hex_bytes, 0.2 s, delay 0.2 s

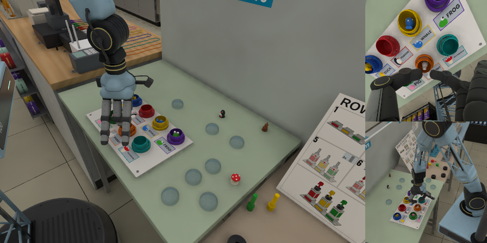R -181 470 563, 1 100 0, -5 0 -100, 15, tips 0 -20 158, 30 122 160, 0 18 160, -30 123 159. Base. Camera 548, 2 65 76, 100 -2 0

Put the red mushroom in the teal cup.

9E19117B37E87F97ABBC18007EB806800800800800813800800800800800800800
